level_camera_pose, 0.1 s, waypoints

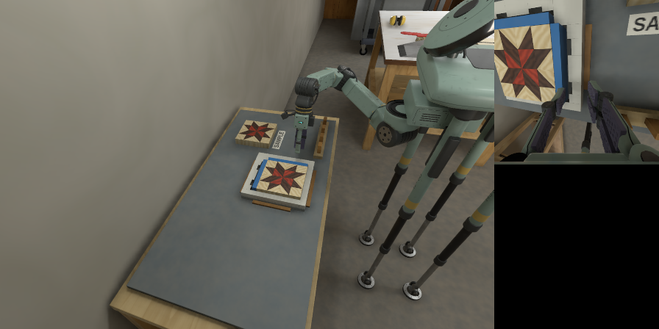R 171 691 843, -9 97 -24, 31 26 91, 38. Base. Camera 1647, -4 68 73, 100 7 0
R543673461491597476531526591038 B500500500

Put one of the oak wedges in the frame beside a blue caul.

R567674474500600498533502594043
